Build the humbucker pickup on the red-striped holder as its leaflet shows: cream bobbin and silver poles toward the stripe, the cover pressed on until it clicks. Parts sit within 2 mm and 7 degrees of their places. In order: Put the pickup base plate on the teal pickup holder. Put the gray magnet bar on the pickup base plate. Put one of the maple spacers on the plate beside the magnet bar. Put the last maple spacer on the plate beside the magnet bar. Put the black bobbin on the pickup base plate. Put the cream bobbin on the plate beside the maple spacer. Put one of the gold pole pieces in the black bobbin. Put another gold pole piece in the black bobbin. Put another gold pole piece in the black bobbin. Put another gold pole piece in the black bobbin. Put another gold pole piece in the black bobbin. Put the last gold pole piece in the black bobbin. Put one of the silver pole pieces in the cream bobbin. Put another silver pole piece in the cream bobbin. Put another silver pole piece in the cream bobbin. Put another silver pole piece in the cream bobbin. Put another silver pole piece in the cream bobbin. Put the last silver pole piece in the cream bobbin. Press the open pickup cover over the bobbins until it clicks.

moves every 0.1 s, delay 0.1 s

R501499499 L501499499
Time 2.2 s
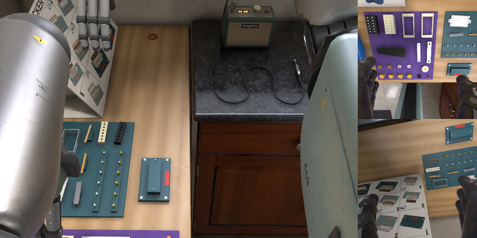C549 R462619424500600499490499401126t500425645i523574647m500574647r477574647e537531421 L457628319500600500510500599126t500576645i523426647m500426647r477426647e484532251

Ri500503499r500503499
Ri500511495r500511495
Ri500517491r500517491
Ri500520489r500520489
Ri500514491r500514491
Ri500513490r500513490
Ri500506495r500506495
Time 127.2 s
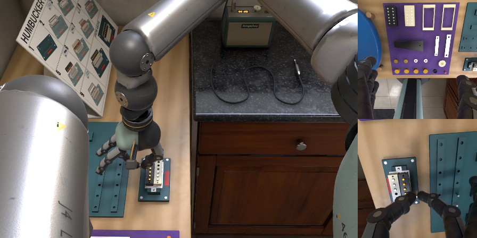C549 R480676370494600500400494501001t500489645i523586641m500507647r477593637e535580417 L464628298500600500510500599126t500576645i523426647m500426647r477426647e492533230

hold
hold
hold
R509500500e503497502
R518500500500500499500
R521500500500500498500
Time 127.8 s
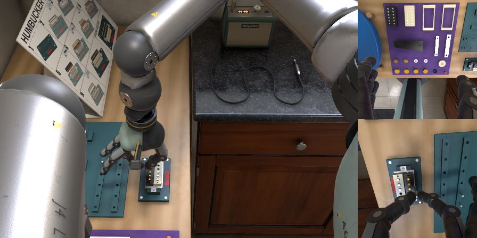C549 R483676371495600500400495501001t500489645i523586641m500507647r477593637e536580418 L463627298500600500510500599126t500576645i523426647m500426647r477426647e491533230

R521501501
R512501501
R504502501
R500503501501500499500
R500502500
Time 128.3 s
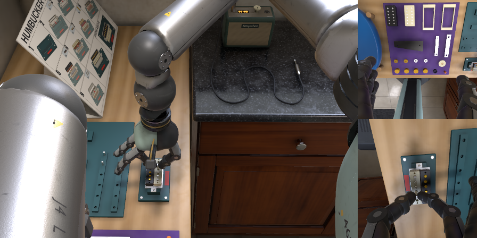C549 R489678372497600500400497501001t500489645i523586641m500507647r477593637e540581420 L464628298500600500510500599126t500576645i523426647m500426647r477426647e491532230

R501501500
hold
R501500499
R501501499
hold
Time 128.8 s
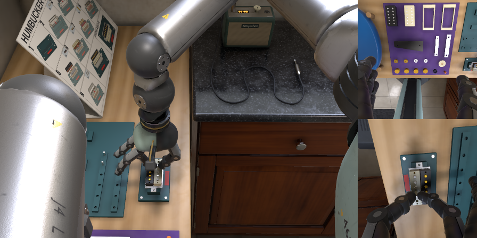C549 R489679372497600500400497501001t500489645i523586641m500507647r477593637e540581419 L464628298500600500510500599126t500576645i523426647m500426647r477426647e491532230

hold
hold
Rt500503499m500494498
Rt500501499m500498499
Rt500499500m500501500
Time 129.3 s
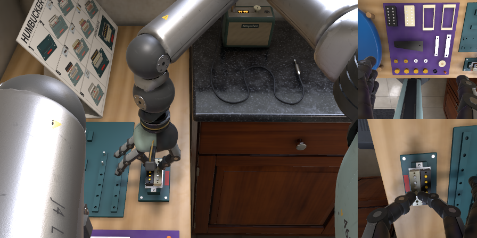C549 R489679372497600500400497501001t500489645i523586641m500507647r477593637e540581419 L464628298500600500510500599126t500576645i523426647m500426647r477426647e491532230

hold
Rt500499500m500501500
Rt500499500m500501500
Rt500496500m500503500
Rt500495500i500505497m500506500r500503498
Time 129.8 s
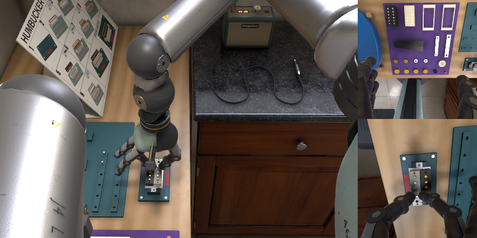C549 R489679372497600500400497501004t500487645i523586641m500509647r477593637e540581419 L464628298500600500510500599126t500576645i523426647m500426647r477426647e491532230

Ri500510494r500506495
Rt500498500i500513491r500505496
Ri500511492
Ri500507494r500504497
R500498499i500504496r500504497
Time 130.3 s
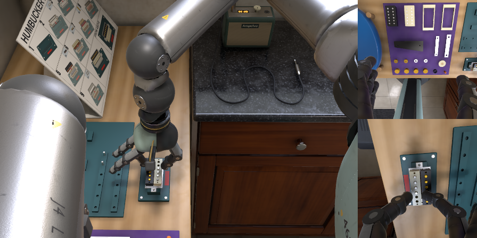C549 R489679372497600500400497501014t500483645i523599632m500515647r477596635e540581419 L464628298500600500510500599126t500576645i523426647m500426647r477426647e491532230

R500496499i500502498r500504497
R499494499r500504496
R490494501i500501499
R478495504500500501500
R468496507
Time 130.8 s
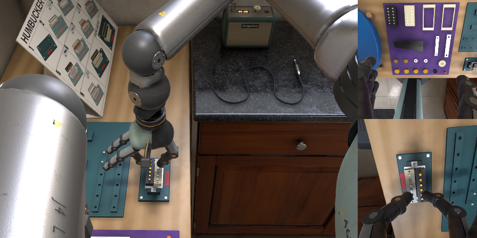C549 R486677373497600500400497501014t500483645i523602629m500515647r477601630e539581419 L464628298500600500510500599126t500576645i523426647m500426647r477426647e491532230

R461498509500501501500e478494489
R458499509
R458500509500500501500
R463506508500500502500
R469512507
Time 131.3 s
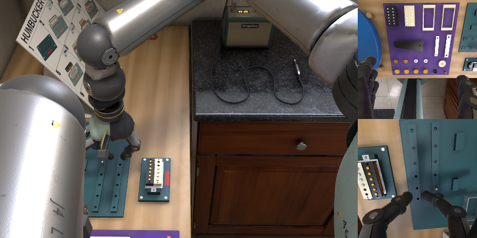C549 R464677378496600499400496502014t500483645i523602629m500515647r477602629e527579413 L464628298500600500510500599126t500576645i523426647m500426647r477426647e491532230

R479515506
R488516503
R496513500
R500509499
hold
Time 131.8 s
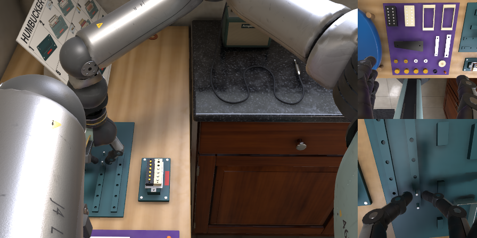C549 R455685380495600500400495502014t500483645i523602629m500515647r477602629e520583409 L464628298500600500510500599126t500576645i523426647m500426647r477426647e491532230

R501500499
hold
R501499499
Rt500502500m500497499
R501500499t500505500m500494499
hold
R500500499t500505500m500495500
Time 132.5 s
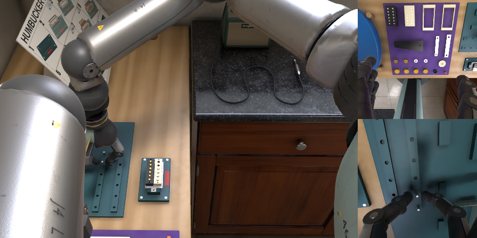C549 R455686380495600500400495502011t500484645i523602629m500513647r477602629e520584409 L464628298500600500510500599126t500576645i523426647m500426647r477426647e491532230

Rt500505500m500496500
Rt500505500m500496500
Rt500501500m500499500
Rt500503498i500499501m500494497r500498502
R501498500t500503498i500497503m500493496r500495504
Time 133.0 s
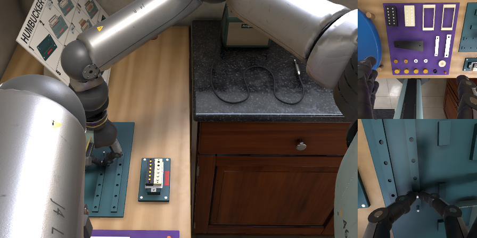C549 R455687380495600500400495502002t500489645i523602629m500509647r477602629e520584408 L464628298500600500510500599126t500576645i523426647m500426647r477426647e491532230

R501494499t500505498i500495504m500492497r500494505
R502488499i500494505r500494505
R508481497i500494505r500494505e504490502
R516476494i500494504r500493505
R529477491i500494504r500493505
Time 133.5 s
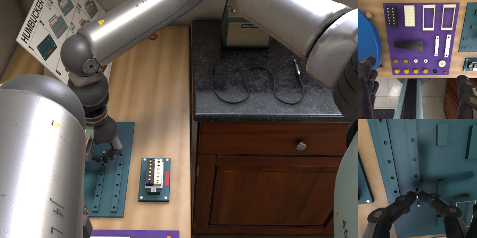C549 R456682380495600500400495502001t500489645i523596634m500508647r477596635e521581409 L464628298500600499510500599126t500576645i523426647m500426647r477426647e491532230

R540483488i500493504
R543492488i500496503r500496503
R538499489500500500500
R529502491i500497502r500499501e513501507
R520502493e507498503
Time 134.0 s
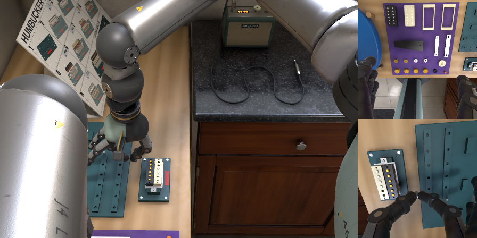C549 R475675375494600500400494502001t500489645i523589639m500508647r477588640e534580417 L464628298500600500510500599126t500576645i523426647m500426647r477426647e491532230

R511501495r500502499e502499501
Re501502501
Rr500503498
Rr500504497
hold
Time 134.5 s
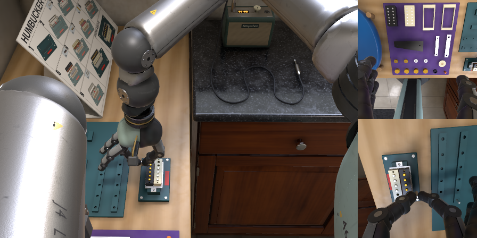C549 R480676373494600500400494502001t500489645i523587640m500508647r477590639e536580418 L464628298500600500510500599126t500576645i523426647m500426647r477426647e491533230

hold
R510500500
R519500500500499499500
R523500500
R520500500500500499500
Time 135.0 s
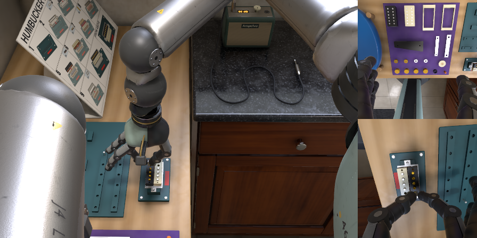C549 R485677373495600500400495501001t500489645i523587640m500508647r477591639e539581419 L464628298500600500510500599126t500576645i523426647m500426647r477426647e491533230

R512501501
R504503501
R501503501
R500502500
R501501500
